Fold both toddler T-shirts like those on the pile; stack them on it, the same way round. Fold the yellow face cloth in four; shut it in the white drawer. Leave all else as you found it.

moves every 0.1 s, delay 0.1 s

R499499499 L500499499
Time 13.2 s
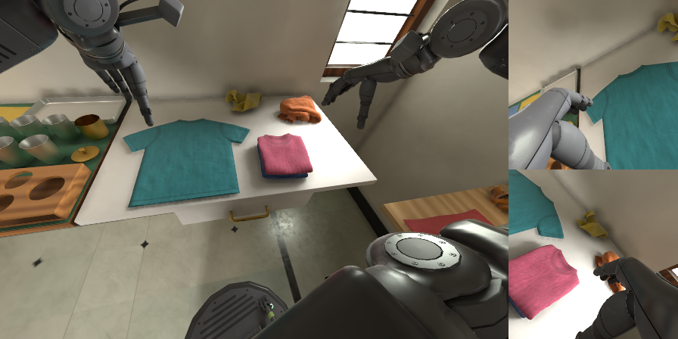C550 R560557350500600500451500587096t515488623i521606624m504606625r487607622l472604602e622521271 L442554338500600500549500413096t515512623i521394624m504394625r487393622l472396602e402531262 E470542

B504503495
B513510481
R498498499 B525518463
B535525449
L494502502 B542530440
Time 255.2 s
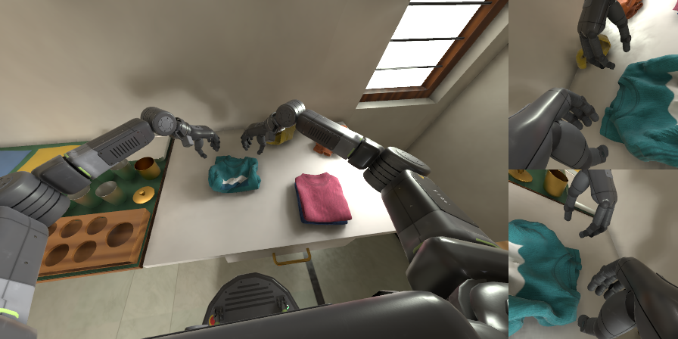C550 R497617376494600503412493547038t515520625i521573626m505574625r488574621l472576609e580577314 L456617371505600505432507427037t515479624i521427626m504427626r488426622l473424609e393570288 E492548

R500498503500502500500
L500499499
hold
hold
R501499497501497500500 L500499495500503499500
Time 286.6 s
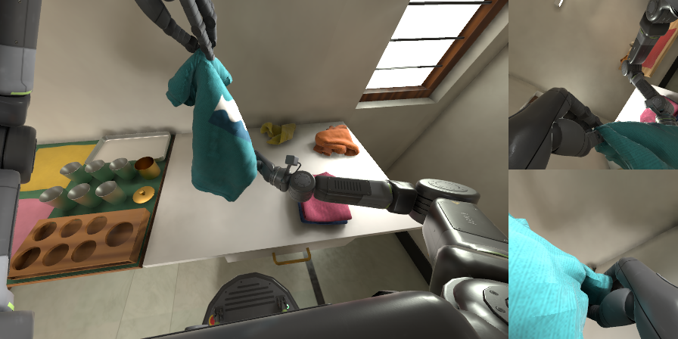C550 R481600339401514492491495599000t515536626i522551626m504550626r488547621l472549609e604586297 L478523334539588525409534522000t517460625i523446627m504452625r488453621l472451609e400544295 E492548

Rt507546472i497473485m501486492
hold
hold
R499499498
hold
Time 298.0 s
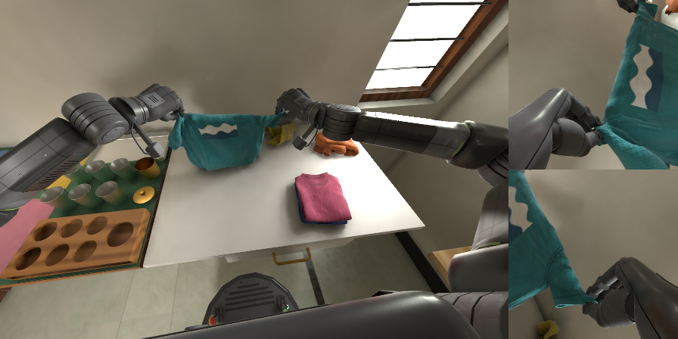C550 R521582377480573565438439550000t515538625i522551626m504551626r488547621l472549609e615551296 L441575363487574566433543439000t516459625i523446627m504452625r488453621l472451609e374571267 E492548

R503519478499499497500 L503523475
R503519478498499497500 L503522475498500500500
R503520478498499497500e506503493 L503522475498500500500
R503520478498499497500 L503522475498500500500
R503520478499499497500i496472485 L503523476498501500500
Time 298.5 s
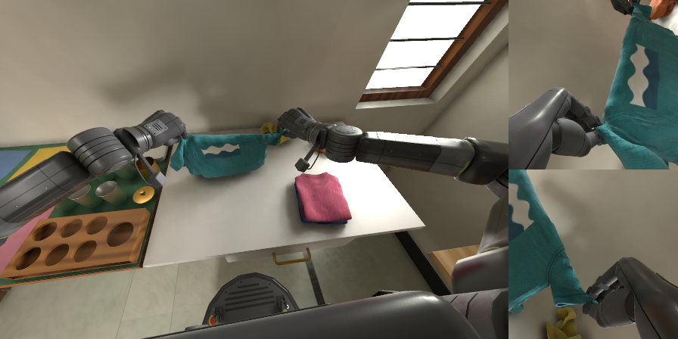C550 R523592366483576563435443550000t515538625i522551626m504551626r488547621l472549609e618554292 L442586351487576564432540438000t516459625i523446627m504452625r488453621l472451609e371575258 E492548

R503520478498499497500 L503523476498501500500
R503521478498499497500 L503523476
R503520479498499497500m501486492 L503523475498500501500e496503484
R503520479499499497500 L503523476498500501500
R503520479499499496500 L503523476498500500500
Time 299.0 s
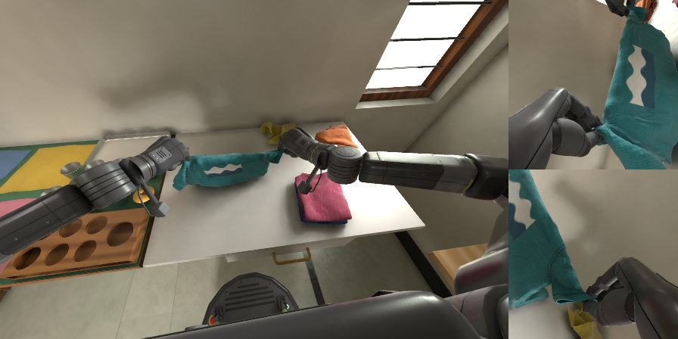C550 R524603356486578561431448551000t516541624i522553627m504548625r488547621l472549609e620558289 L444599339487578562432538438000t516459625i523446627m504452625r488453621l472451609e369578250 E492548

R503522479498498496500 L503524476498501500500
R502521480498498497500 L503524477497501500500
R503522480498499497500 L503525477
R503521480498499497500 L503524477498500500500
R503521479498499497500 L503524477498500501500
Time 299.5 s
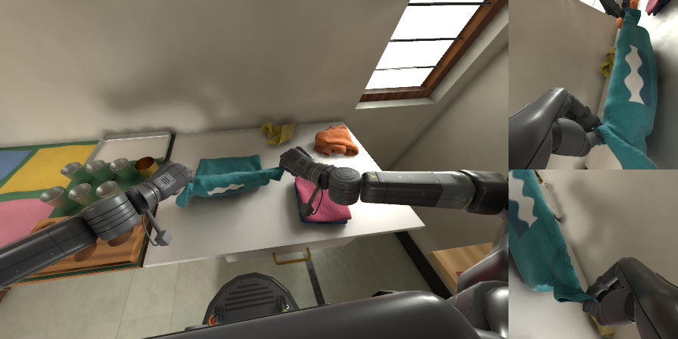C550 R525614345489581558427453550000t516541624i522553627m504548625r488547621l472549609e622562286 L446611327489580559431536437000t516459625i523446627m504452625r488453621l472451609e368581242 E492548

R503520479499499497500 L503523477498500501500
R503520479499499497500e501505497 L503523476498501500500
R503520479 L503522475
R503519478499500499500 L503522475499500500500
R503518476499500499500 L504521474
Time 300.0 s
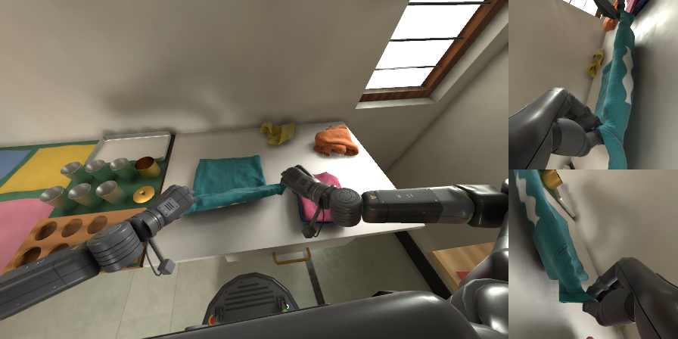C550 R527624335491582557425457550000t516541624i522553627m504548625r488547621l472549609e623566283 L447623315489581557430535437000t516459625i523446627m504452625r488453621l472451609e368584233 E492548

R503517477 L503520474
R503514481 L503516478
R502510486 L502511484
R502505493 L501506492
R501502498
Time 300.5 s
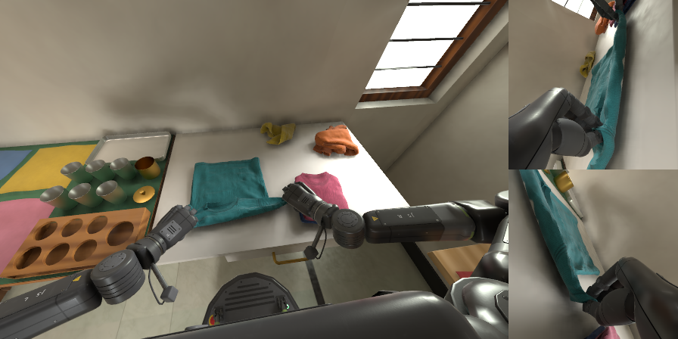C550 R528630326491582557425457550000t516541624i522553627m504548625r488547621l472549609e623570281 L449630306489581557430535437000t516459625i523446627m504452625r488453621l472451609e368586227 E492548

hold
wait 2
Rt504538478i496474487m501491494r500502500l500502500 Lt504461477i495526487m501509494r500498501l500498500
Rt501519491i498490495m501503498r499509501l499509501 Lt501481491i497510495m500497498r499491501l498492501
Rt499493499i499510500m500516501r499521502l499520501 Lt499507499i499490500m499484501r499478502l499482501
Rt499483500i499516499m500520501r500516500l500521500 Lt498517500i499485499m499481500r500484500l500483500
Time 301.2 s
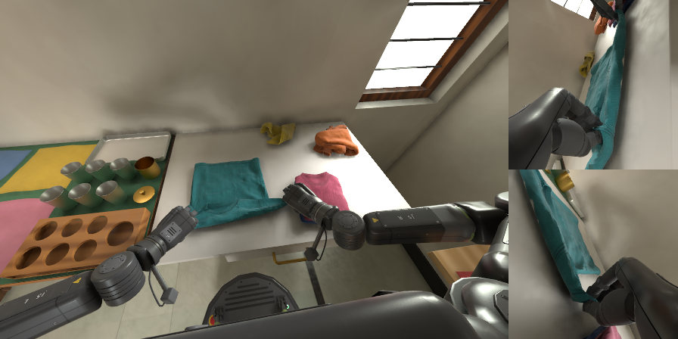C550 R528630326492582557425457551000t516542624i522555627m503550624r487552622l471554610e624570281 L449630306488581557430534437000t517458624i522444627m505449625r487448622l471447610e368586227 E492548

Rt499479500i499519499m501520500l501514499 Lt499521501i499483499m499481500l501487499
Rt499485501i500511499m501510500r501506499 L500500500t499515501i499490499m500489500r501494499l501493499
Rt500495501i500502500r500505500 Lt500505500i499498499m500497500l501495499
Rt500500501 Ll501497500
Ri500498500m500499500 Lt500499500i500502500
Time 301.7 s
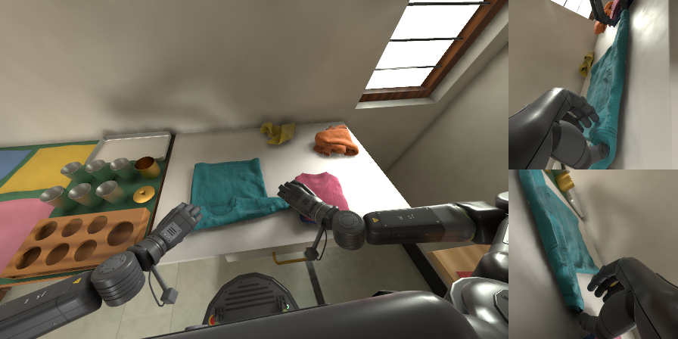C550 R528630326492582557425457551033t515523625i521571626m504570625r487569622l472571609e624570280 L449630306488581557430534437032t515477624i521429625m504429625r488431622l472429609e368586227 E492548

hold
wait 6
R500501502 L500500502
hold
L500500502
hold
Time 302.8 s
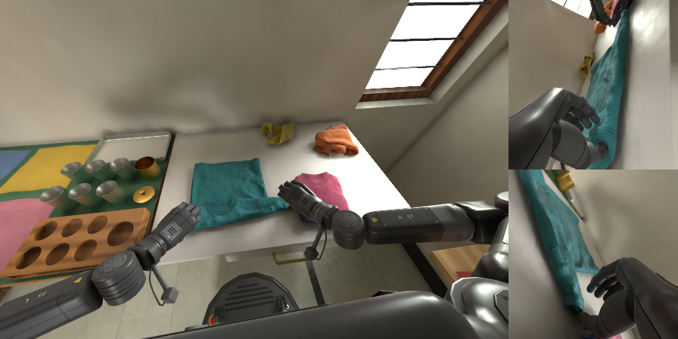C550 R528631326492582557425457551031t515524625i521569625m504570625r487570622l472571609e623570281 L449630306488581557430534437030t515476624i521431625m504431625r488430622l473428609e368586227 E492548

hold
hold
R500500499497498499500 L500500499497502500500
R500500497494496498500 L501500497493504499500
R500499494490493497500 L501499494489506498500
R500499492487491497500 L502499492486507498500
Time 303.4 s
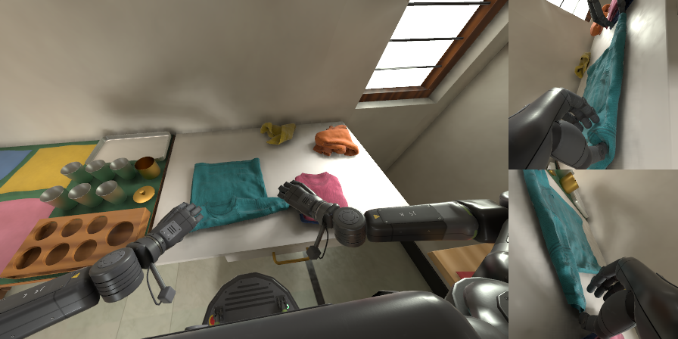C550 R528631325491586550421463550031t515524625i521569625m504570625r487570622l472571609e624567280 L449631305492586551428530438030t515476624i521431625m504431625r488430622l473428609e367583229 E492548

R500499491485489497500 L502499491484508498500
R500500490485489497500 L502499490483508498500
R500500489485490497500e499478507 L502499489483508498500
R500500487485490496500e497477510 L502499489483508497500
R500499486485490496500e496478510 L503499487484508497500
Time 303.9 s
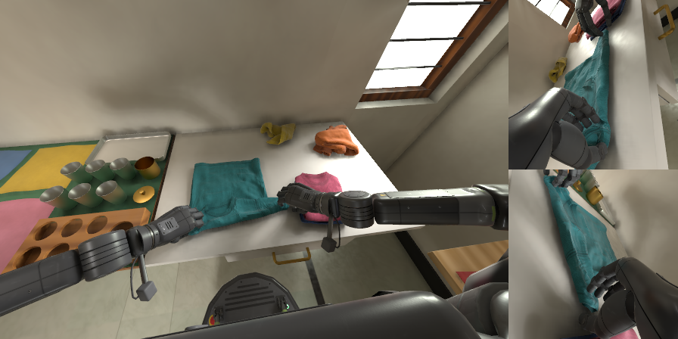C550 R528631318490596525411480541031t515524625i521569625m504570625r487570622l472571609e625557282 L451631298500597525420515442030t515476624i521431625m504431625r488430622l473428609e364575234 E492548

R500500483485490497500e496480509 L503499485484508497500
R500500481485490497500e495481510 L503499483483508497500
R500500480485490496500e492481513 L503499483483508497500
R500500482485489496500e489481516 L503500485483508498500
R500500486485490496500e488483517 L503499488484507498500
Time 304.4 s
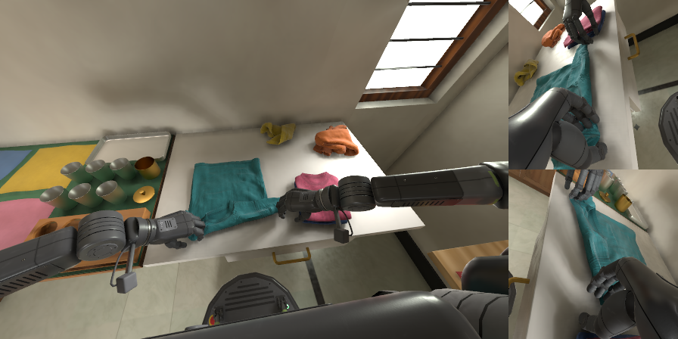C550 R529632308494600499404494528031t515524625i521569625m504570625r487570622l472571609e622548287 L452631290506600498413504451030t515476624i521431625m504431625r488430622l473428609e364572238 E492548

R500498492488492497500e491491512 L501498493487506498500
R499493496492495499500 L500493497492504498500
R499485498e503499496 L498486499496502499500
R500476499e508501488 L497477498
R500468499e511503484 L495469499
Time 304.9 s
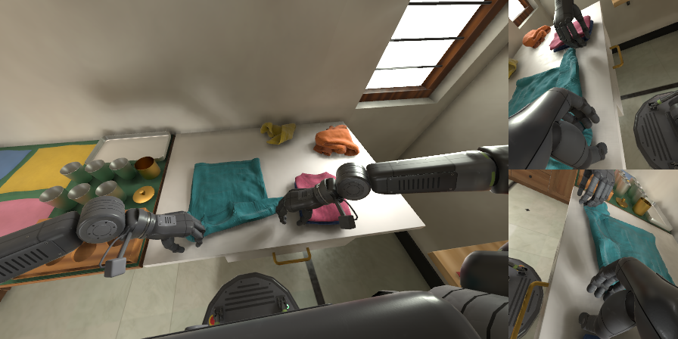C550 R529627305497599487402500521031t515524625i521569625m504570625r487570622l472571609e621545288 L452626287508598484410500456030t515476624i521431625m504431625r488430622l473428609e364570240 E492548

R500463499e510503484 L493465499
R500467500e508502488 L494468499
R500474500 L495475500
R500486500 L497486500
R500494501
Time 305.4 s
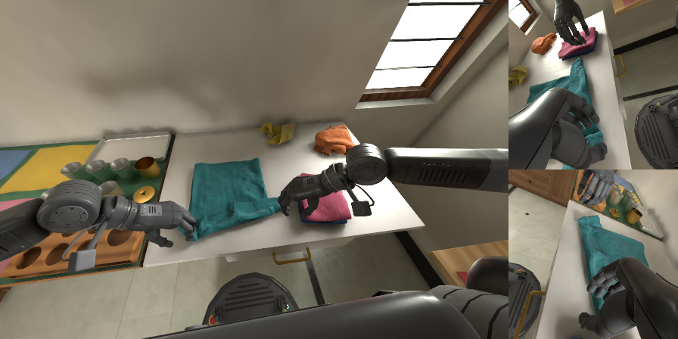C550 R529613305497599487402500521031t515524625i521569625m504570625r487570622l472571609e625545282 L450613287508598484410500456030t515476624i521431625m504431625r488430622l473428609e363564238 E492548

L500499500
hold
hold
R496500503500499500500t500495500i500505500m500505500r500505500l501506500 L502499509501499501500t500506500i500494500m500494500r500494500l500494500
R490500507t500490500i500510500m500510500r500511500l501510500 L504498518502498501500t500512500i500489500m500489500r500488500l500488500
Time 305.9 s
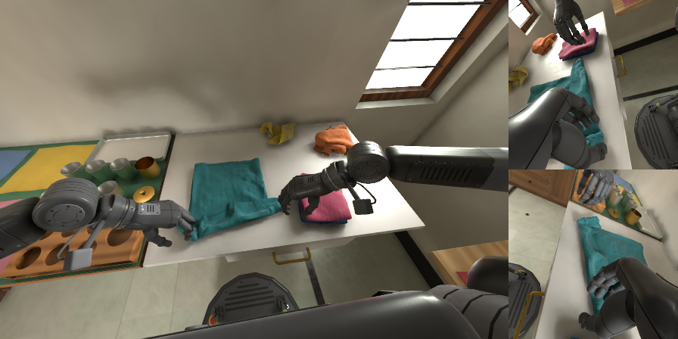C550 R528613306497599487402500520032t515523625i521570625m504570625r487571622l472572609e624545283 L450612287507599485410500456031t515476624i521430625m504430625r488429622l473427609e363565239 E492548

R484500513499498500500t500485500i500515500m500515500r500516500l500516500 L506497529502497501500t500516500i500484500m500484500r500486500l500484500e506506525
R480500517498498500500t500484500i500516500m500516500r500515500l500513500 L507497537503496502500t500515500i500485500m500485500r500485500
R478499518498498500500i500511500 L508498541504496502500
R477499517499498500500 L509498541504496502500l500497499
R478499516500498500500l500502499 L509498540504496502500l500497499
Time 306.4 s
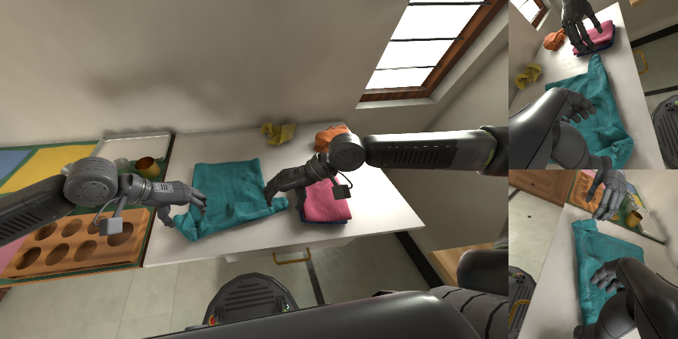C550 R519613313498599484401500517070t515505625i521589626m504589625r487589622l472589609e615543295 L453612305505599490413500450068t515495624i521411626m504411625r488411622l472411609e367569253 E492548

R480499515499498501500r500501500 L510498540504496502500
R481500515499498501500 L510499540504496502500
R481500515499498500500e479497519 L510499540503496502500
R480500514499498500500l501499501 L511500541503495502500e518503530
R479500515499498500500 L512501543502495501500e521502531
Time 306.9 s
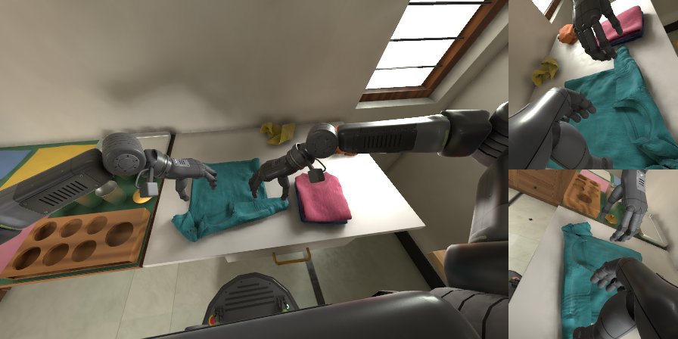C550 R509613320498598482401500513071t515504625i521589626m504590625r487590622l472591608e604542305 L458611326502600495417499444069t515495624i521411626m504411625r488410622l472408608e376572268 E492548

R479501515499498501500l500499500 L513502545502496501500e523502530
R479503515499498501500l500501500 L514504545502496501500
R480504515498498501500 L515505545502495501500
R481506514 L514506544502495501500
R482507513499499500500 L513507542502495501500
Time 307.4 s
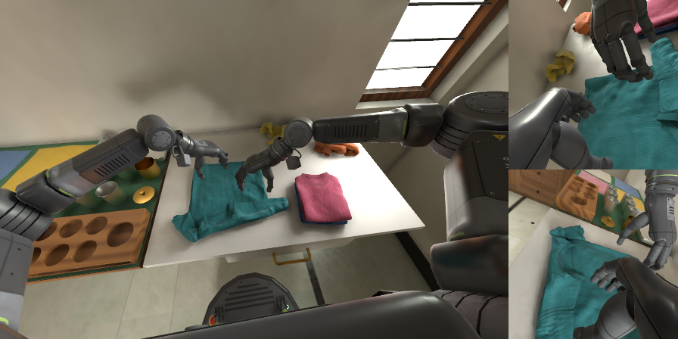C550 R498615328498598479401500510071t515504625i521589626m504590625r487590622l473592608e593546313 L465614349501600497422499438069t515495624i521411626m504411625r488410622l472408608e389574283 E492548

R483507512499498500500 L512508539502496501500
R486508510498498500500 L510510534502496500500
R489511507 L508512528502496500500
R492515505499499500500 L505518521502496501500
R495519503 L504523515
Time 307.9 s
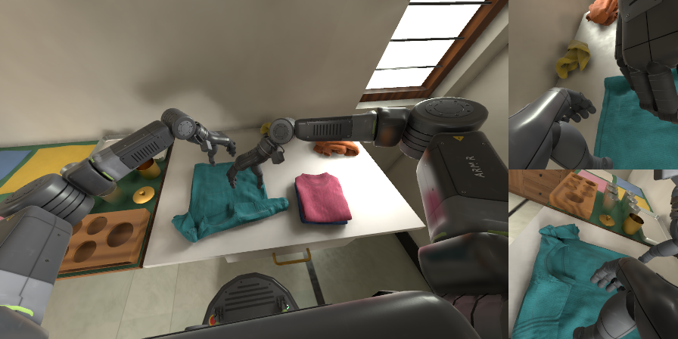C550 R491621333499597476400500507071t515504625i521589626m504590625r487590622l473592608e585551317 L470621365500600499426500432069t515495624i521411626m504411625r488410622l472408608e401577291 E492548

R498521501 L502525509
R499519500e496510502 L501523505e507508502
R500512499e497505501 L500514502
hold
R500499499
